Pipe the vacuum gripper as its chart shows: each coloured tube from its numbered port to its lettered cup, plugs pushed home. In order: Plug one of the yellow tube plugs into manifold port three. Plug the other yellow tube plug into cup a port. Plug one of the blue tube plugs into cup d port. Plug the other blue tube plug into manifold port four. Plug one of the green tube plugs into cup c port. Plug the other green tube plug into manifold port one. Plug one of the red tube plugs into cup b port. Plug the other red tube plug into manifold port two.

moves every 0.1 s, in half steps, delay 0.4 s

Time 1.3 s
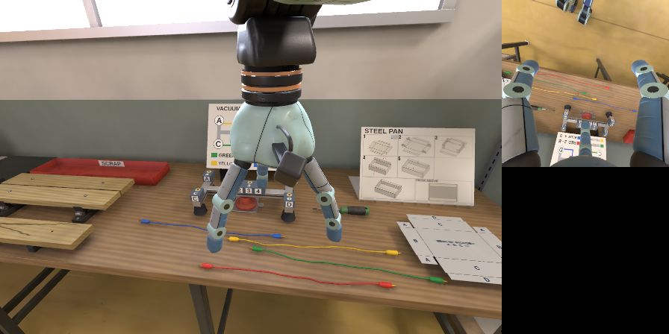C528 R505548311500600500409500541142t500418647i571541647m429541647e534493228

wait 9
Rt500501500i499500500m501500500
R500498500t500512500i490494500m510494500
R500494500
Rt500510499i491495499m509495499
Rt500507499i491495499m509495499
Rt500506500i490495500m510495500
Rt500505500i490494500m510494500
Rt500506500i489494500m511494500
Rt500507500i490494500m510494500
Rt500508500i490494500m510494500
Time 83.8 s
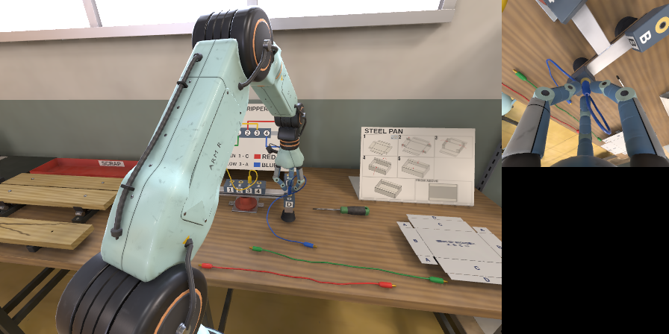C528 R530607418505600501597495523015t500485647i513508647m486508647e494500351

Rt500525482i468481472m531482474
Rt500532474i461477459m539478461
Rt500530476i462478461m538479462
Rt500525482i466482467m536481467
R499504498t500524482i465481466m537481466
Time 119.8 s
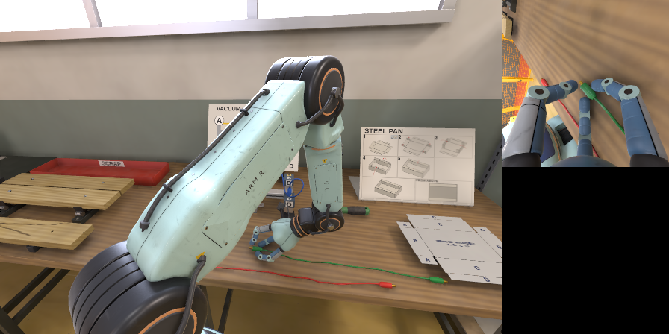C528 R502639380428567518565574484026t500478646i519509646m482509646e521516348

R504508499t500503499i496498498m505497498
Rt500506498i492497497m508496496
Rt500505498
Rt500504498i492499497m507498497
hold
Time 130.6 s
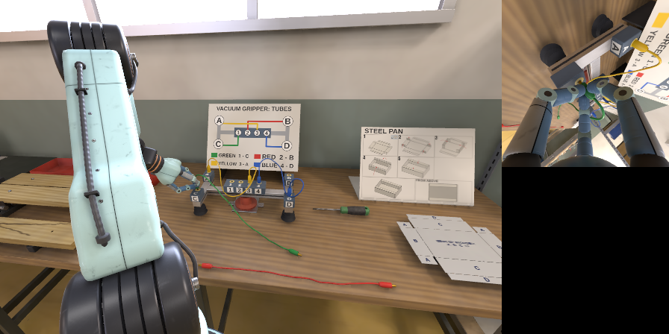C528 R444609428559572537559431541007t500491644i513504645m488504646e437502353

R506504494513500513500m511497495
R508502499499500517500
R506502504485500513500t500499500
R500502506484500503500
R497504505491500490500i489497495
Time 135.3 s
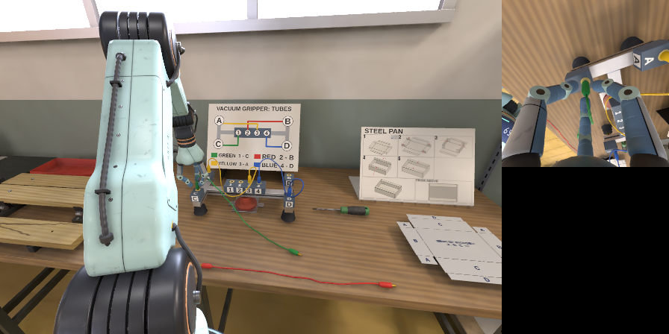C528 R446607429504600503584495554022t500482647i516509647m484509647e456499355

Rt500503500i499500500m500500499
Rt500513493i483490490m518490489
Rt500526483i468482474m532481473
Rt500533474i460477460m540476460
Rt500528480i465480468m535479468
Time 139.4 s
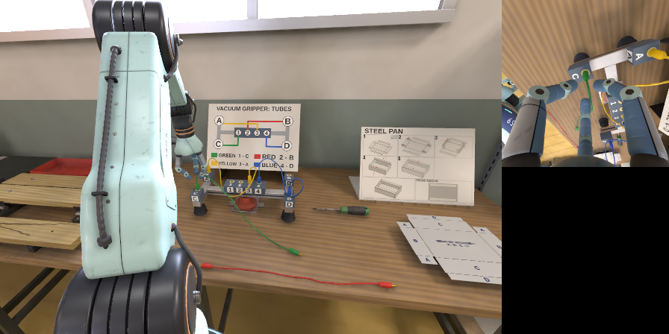C528 R446595429506600500580495560029t500478647i520511647m481512647e457495351

R551472464484470495500
R555478461482470495500
R556484460481468494500
R556490460481468494500
R558496460482470495500
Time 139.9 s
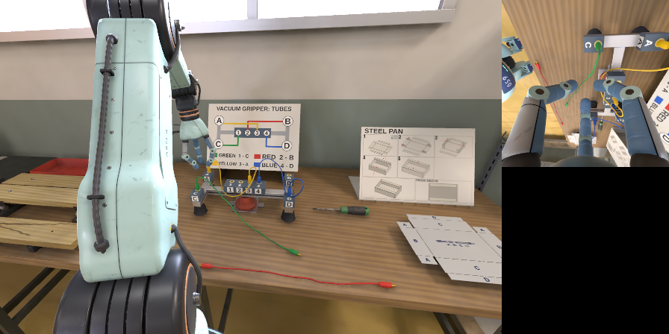C528 R458583420513599489559501581029t500478647i520511647m481512647e460491346

R558502460482470495500
R556506460482470495500
R555510461480470496500
R555514461480470496500
R555518463480470496500
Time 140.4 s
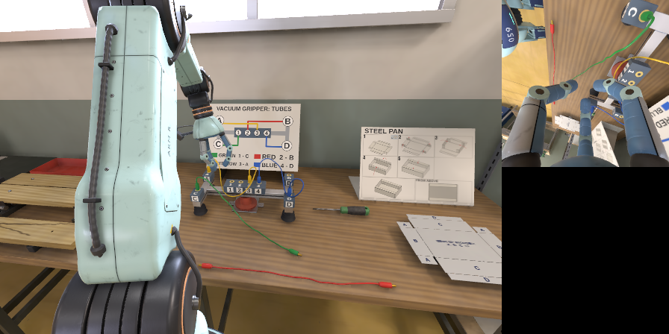C528 R474581409522595478533513593029t500478647i520511647m481512647e464488342

R553522464480470498500
R551526464480470498500
R551530464480470498500
R548532467480470498500
R548538467480470498500
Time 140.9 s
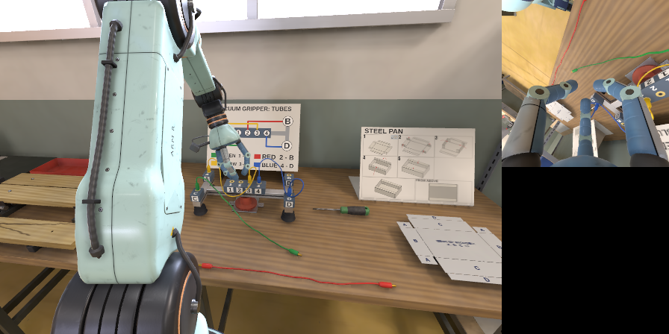C528 R489585399532590469507530595029t500478647i520511647m481512647e468487342

R547540470480470498500
R543544471479470501500
R541548472479472501500
R538550475479472501500
R537554477479470501500
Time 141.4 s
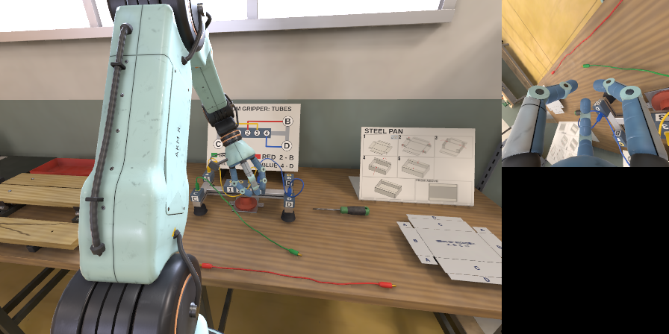C528 R503594389543583464482547586029t500478647i520511647m481512647e471489344

R533556479479470501500
R530560482479472501500
R527562485479472501500
R523562488479472501500
R520562489480472502500
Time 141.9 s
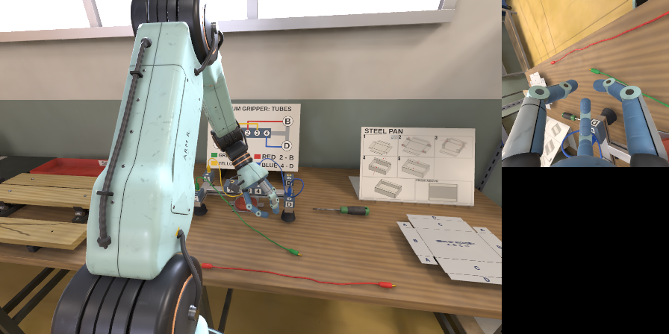C528 R514608383552576461460563567029t500478647i520511647m481512647e474495351

R516560491482474502500
R511552494485480501500
R508540498490486501500
R504522499
hold
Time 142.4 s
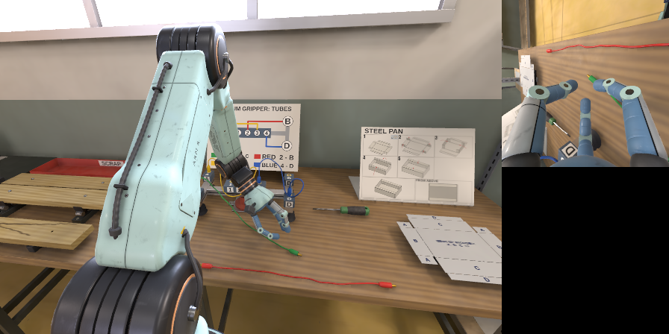C528 R520625380561569461445573541029t500478647i520511647m481512647e476506362

hold
hold
R518518498500502500500
R535536497500504500500
R532536494
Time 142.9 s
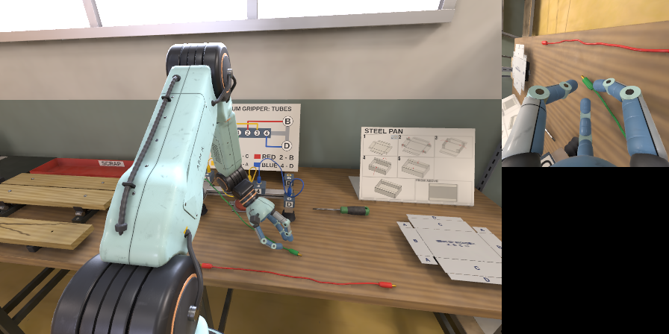C528 R521630379563567462443574535029t500478647i520511647m481512647e476510365

R519526494
R510520492
R506516494
R505508496
hold
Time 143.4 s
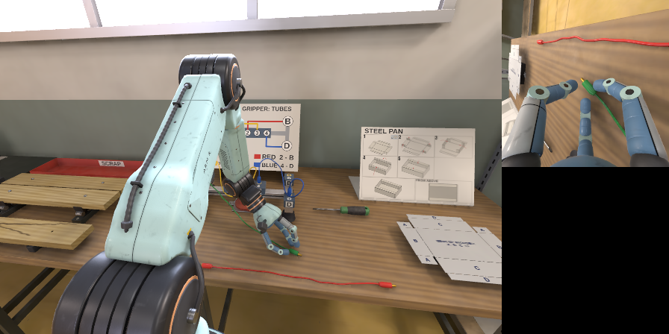C528 R527637378563567460443574536029t500478647i520511647m481512647e481516368

R502504499i500502501
Ri500503501
Rm499504501
hold
Ri500504502m499505502
Ri500505502
hold
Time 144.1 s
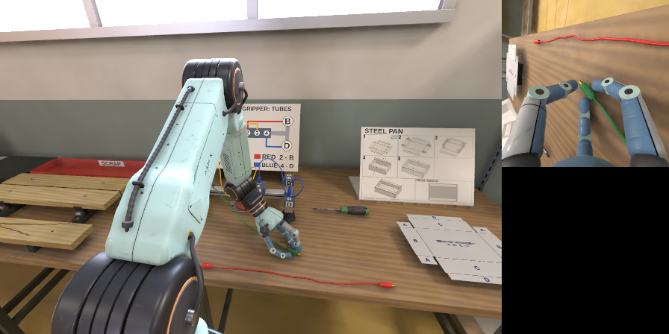C528 R528639377563567461443574536026t500478647i519509646m482509646e481517369

R504500499500502500500i501506502m499506502
R504496501t500506500i495501501m504501501
R503500501i495499500m504499500
R501506502t500506500i494497499m505497500
R499508503t500503499i496497498m504497498
R498508501t500505497i492496496m507496496
R498506501t500505497i492496496m508497496
Rt500504498
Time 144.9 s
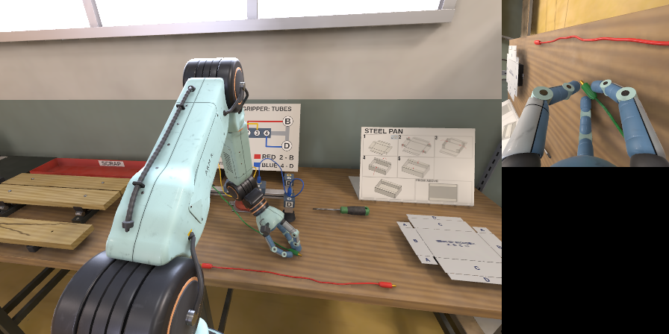C528 R529639377562567460444574536018t500484647i514508647m485508647e482517369

R500502500
hold
hold
hold
hold
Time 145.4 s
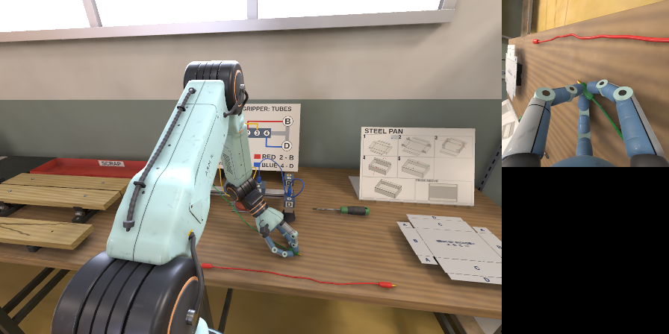C528 R528640378563567460444574536010t500489644i513504645m487504645e482518369

R500500500
R500496500
R500490500
R500486500i493499497
R500482500
R500478500
R500474500
R500470500
R500468500i492500497
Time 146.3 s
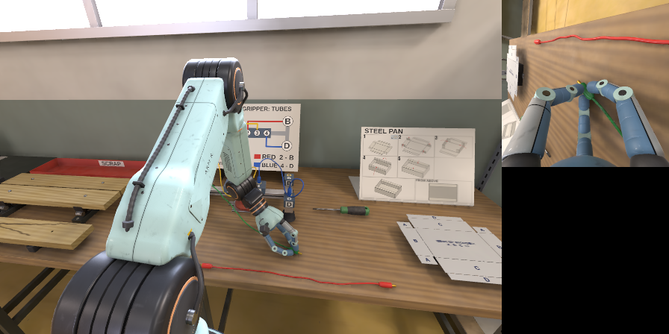C528 R528637378562567460443574536010t500489644i513504645m487505645e481515368

R500480500
hold
Ri493499497
hold
Rm508498497
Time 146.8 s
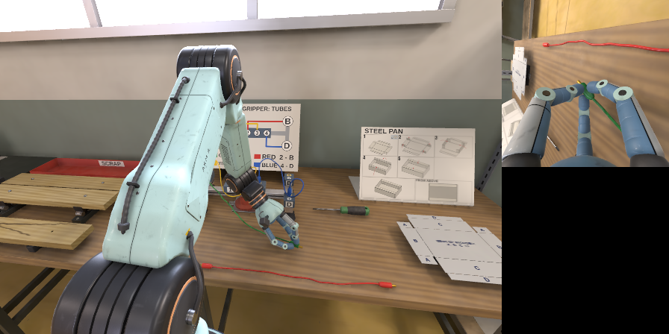C528 R528630378562567460443574536010t500489644i512504645m487505645e481510364

hold
R499496503i492498497
R490480514506502506500t500501500m509498496
R479464526514504517500
R474458536520504523500t500502499m508498496
R471462541523504526500
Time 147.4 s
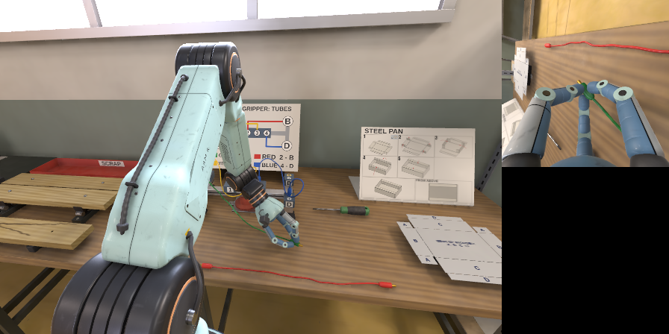C528 R528630378562567460444574536010t500489644i512505645m487505646e481510364

R468464544524504528500
R467464547522504529500t500501500i491498496
R467466547522504529500
R467468547524504528500
R466470545524504528500
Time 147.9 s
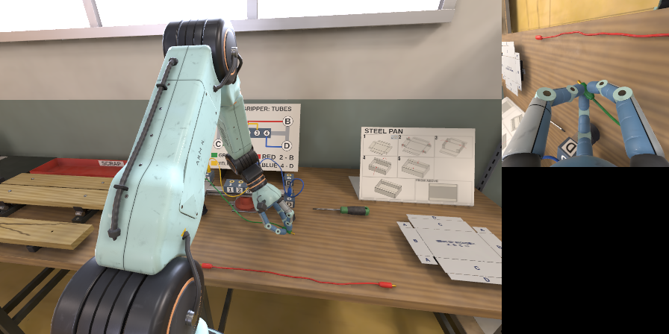C528 R521621387548582470433556548009t500490644i512504646m487505645e480498354

R464472545524506528500
R465472547524506528500
R467474547522504529500
R466474549525504530500
R465476547524504528500
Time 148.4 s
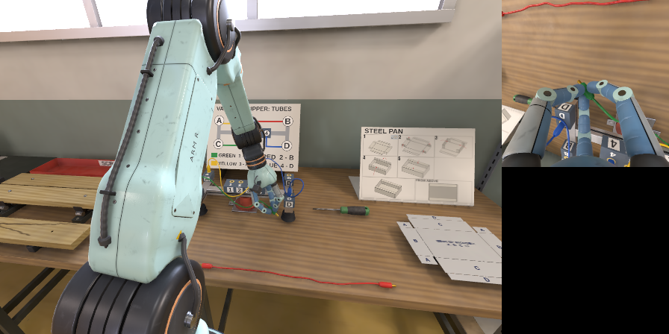C528 R511612400524596488424526560009t500490644i512504646m487505645e480491346

R465476547524504528500
R465478547522504529500
R465480547522504529500m508499497
R463482548525504530500
R463484548525504530500
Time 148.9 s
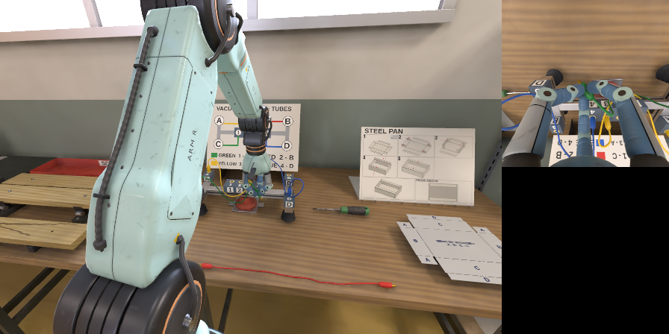C528 R501605413499600509424493565009t500490644i512504646m487505645e481489342

R463488548524504528500i491499496
R460492551525506530500m509498496
R460496551523504530500
R463502548522504529500
R466512543521504527500
